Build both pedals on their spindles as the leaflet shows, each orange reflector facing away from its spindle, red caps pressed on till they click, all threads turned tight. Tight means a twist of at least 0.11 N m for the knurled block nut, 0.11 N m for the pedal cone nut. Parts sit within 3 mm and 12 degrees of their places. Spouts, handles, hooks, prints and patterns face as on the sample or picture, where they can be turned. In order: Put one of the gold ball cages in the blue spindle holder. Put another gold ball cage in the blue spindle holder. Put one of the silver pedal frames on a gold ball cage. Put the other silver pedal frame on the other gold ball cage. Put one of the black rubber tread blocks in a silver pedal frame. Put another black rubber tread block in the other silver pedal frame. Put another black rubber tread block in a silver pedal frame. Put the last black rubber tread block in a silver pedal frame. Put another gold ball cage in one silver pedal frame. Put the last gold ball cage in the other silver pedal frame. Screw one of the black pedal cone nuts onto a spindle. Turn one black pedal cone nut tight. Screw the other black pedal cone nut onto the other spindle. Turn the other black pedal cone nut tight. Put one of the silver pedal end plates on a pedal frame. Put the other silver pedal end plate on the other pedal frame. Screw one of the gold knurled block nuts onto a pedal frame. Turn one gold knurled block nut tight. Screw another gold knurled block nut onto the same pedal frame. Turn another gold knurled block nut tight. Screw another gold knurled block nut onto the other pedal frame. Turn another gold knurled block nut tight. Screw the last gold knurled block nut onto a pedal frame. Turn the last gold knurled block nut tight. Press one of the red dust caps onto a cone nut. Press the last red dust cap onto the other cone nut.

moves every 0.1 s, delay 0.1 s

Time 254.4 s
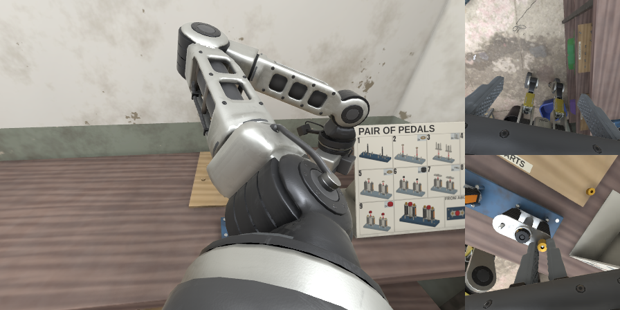C532 R555585337500600500579500562014e486508343 L393529227500600500527500596110e428487165 E426532

R500500500500554500500
R500500500500554500500
R500500500500554500500
R500500500500554500500
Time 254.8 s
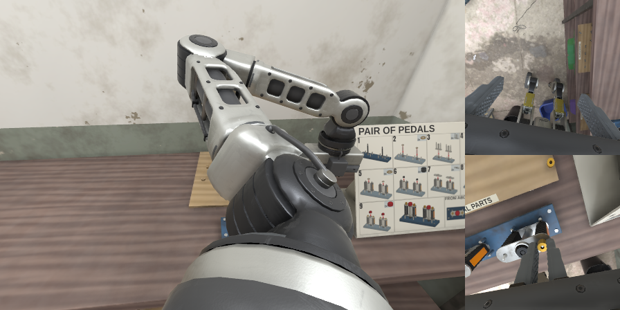C532 R555585337500600500597500474014e485513345 L394529227500600500527500596110e428487165 E426532

R500500500500554500500
R500500500500554500500
R500500500500554500500
R499500500500554500500
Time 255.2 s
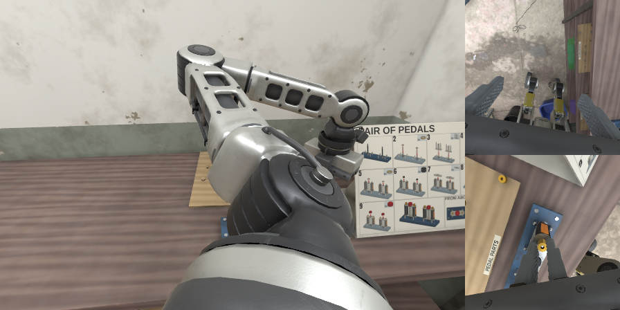C532 R555585337500600500547500412014e484516346 L393529227500600500527500596110e428487165 E426532

R499500500500554500500
R500500500500554500500e499511503
R500500500500554500500
R500500501500554500500
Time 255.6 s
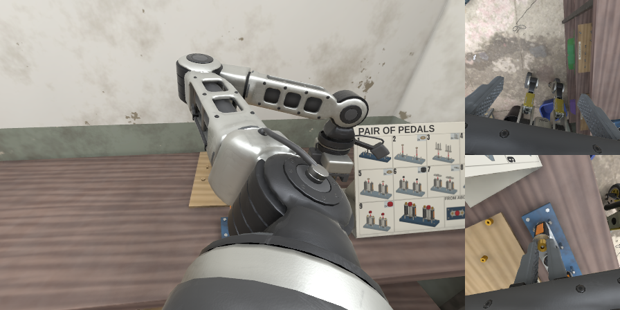C532 R555585337500600500467500406014e484520346 L393529227500600500527500596110e428487165 E426532

R500500500500554500500
R500500500500554500500
R500500500500554500500
R500500500501554500500
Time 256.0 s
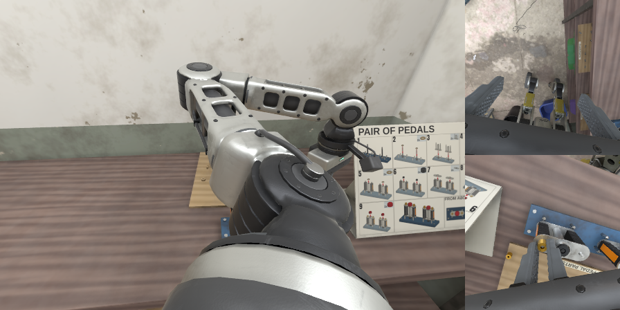C532 R555585337500600500413500451014e483522347 L393530227500600500527500596110e428487165 E426532

R500500500501554500500
R500500500500554500500
R500500500500554500500
R500500500500554500500
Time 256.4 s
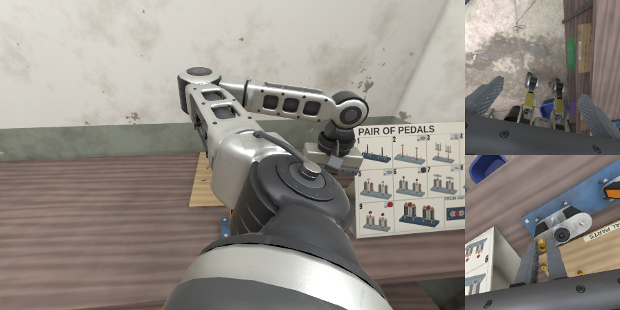C532 R555585337500600500405500531014e483525347 L394530227500600500527500596110e428487165 E426532

R500500500500550500510
R500499500500531500506e500507501
R500499500500507500500
R500500500500479500500
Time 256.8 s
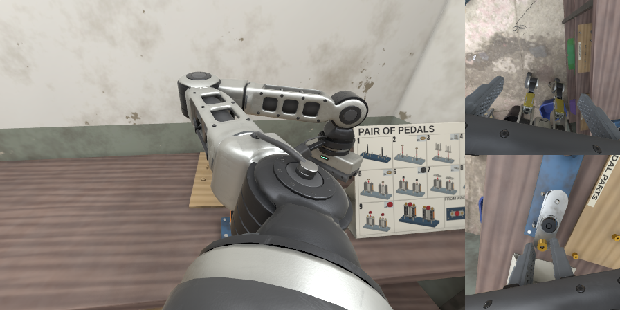C532 R555585337500600500445500584020e483527348 L393530227500600500527500596110e428487165 E426532

R500500500500457500500
R500500500500448500500
R500500500500446500500
R500500500500446500500
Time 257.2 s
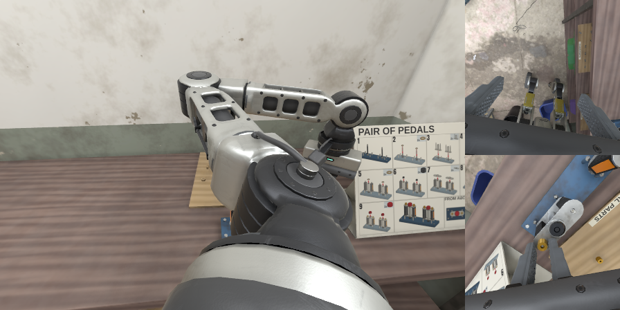C532 R555585337500600500411500545020e483526347 L393530227500600500527500596110e428487165 E426532

R500500500500446500500
R500500500500446500500
R500500500500446500500
R500500500500446500500
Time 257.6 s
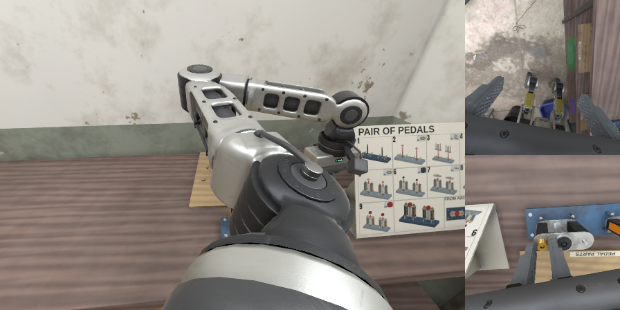C532 R555585337500600500411500455020e484522347 L393530227500600500527500596110e428487165 E426532

R500500500500446500500
R500500500500446500500
R500500500500446499500
R500500500500446499500
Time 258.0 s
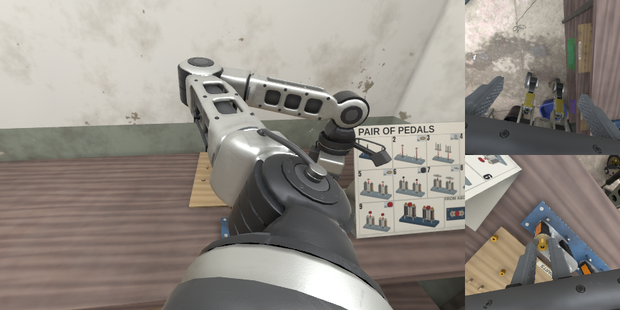C532 R555585337500600500472500404020e484519346 L394530227500600500527500596110e428487165 E426532

R500500500500446500500
R500500500500446500500e501496499
R500500500500446500500
R500500500500446500500
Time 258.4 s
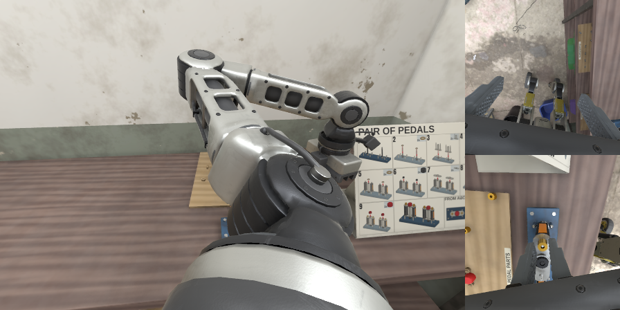C532 R555585337500600500552500414020e484516346 L394530227500600500527500596110e428487165 E426532

R500500500500446500500
R500500500500446500500
R500500500500446500500
R500500500500446500500
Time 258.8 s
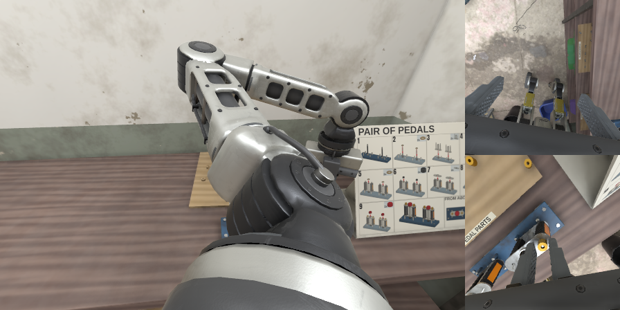C532 R555585337500600500595500470020e485513345 L393530227500600500527500596110e428487165 E426532

R500500500500446500500
R500500500500446500500
R500500500500446500500
R500500500500446500500
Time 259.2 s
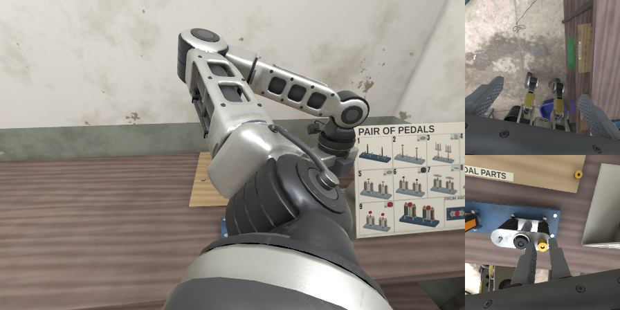C532 R555585337500600500587500550020e486508343 L394530227500600500527500596110e428487165 E426532

R500500500500450500500e502492497
R500500500500469500500
R500500500500489500500
hold
